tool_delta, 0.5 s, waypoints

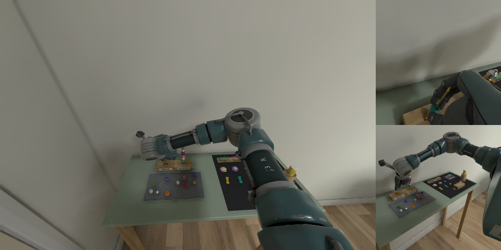R -119 495 467, -22 95 21, 67 -1 74, 11, tips 16 34 125, 24 60 125, 7 59 125, -10 42 58, -22 42 53. Base. Camera 573, 0 53 85, 100 0 0

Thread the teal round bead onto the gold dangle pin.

R495500515500500500489t500506499i499498500m500496498r500500500l500500500 B500500500
